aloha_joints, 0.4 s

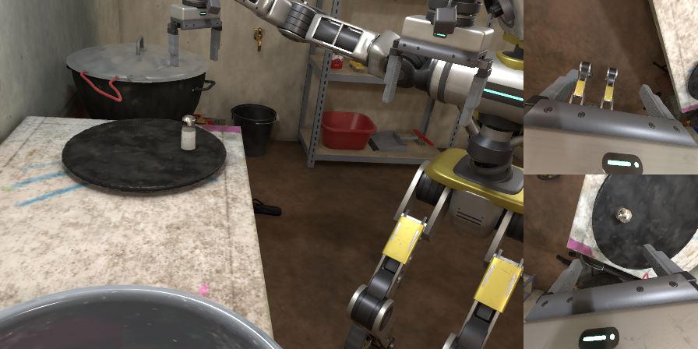R joints 155 84 -129 64 84 -115 -109, 314 -640 235, 0 0 -100, 100 -8 0, 110. L joints 128 1 -97 70 -52 98 -111, 400 -52 312, 0 0 -100, 0 -100 0, 110. Torso joints 274. Camera 1077 152 522, -71 -52 -47, -63 77 10
[2.237, 0.020, -1.686, 1.226, -0.910, 1.706, -1.929, 1.00, 2.700, 1.465, -2.259, 1.115, 1.460, -2.004, -1.905, 1.00, 0.274]

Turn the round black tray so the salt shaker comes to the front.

done
